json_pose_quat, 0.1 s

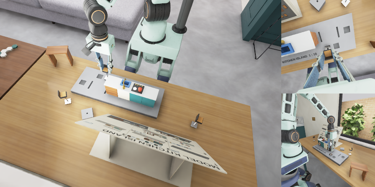R 324 -158 106, 0 -1 -100, -1 -100 1, 29. Base. Camera 760 115 679, -52 -10 -85, -29 96 6
{"arm": {"position": [0.324, -0.158, 0.106], "rotation": [0.004, 1.000, -0.004, 0.001], "gripper": 0.029}, "base": [0.000, 0.000, 0.000]}

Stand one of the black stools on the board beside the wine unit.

{"arm": {"position": [0.324, -0.158, 0.104], "gripper": 0.024}}
